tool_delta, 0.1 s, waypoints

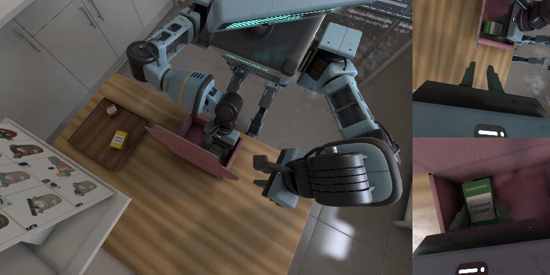R -7 685 204, -21 89 -41, -88 1 48, 55. L 109 491 82, -31 94 17, 50 1 87, 27. Base. Camera 717, -6 93 36, 100 6 0

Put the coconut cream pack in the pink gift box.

R500500500500500500513 L500500500500500500499 B500500500
